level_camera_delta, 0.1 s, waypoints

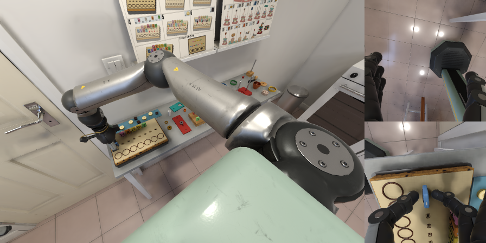R -332 587 331, -3 100 5, -50 -6 87, 19, tips 0 -19 145, 23 98 133, 0 18 147, -23 100 131. L -479 399 -47, 0 100 0, 80 0 61, 126, tips 0 76 145, 23 -74 147, 0 -74 147, -23 -74 147. Base. Head -37 51. Camera 660, 0 77 63, 100 0 0

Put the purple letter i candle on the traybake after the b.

R550460520500499500499t500500500i500504497m500500500r500502499 L500500500500500500500 B500500500 E502500
